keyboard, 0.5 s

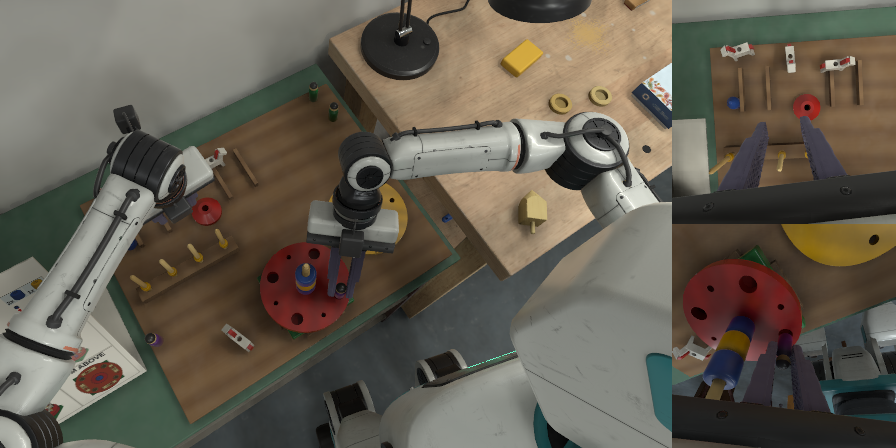R 60 772 171, -5 89 -45, 99 0 -11, 19. L -214 718 287, -16 97 20, 79 0 61, 43. Base. Camera 871, 6 94 35, 100 -7 0

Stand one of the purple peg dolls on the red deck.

R> f12 w1 x10
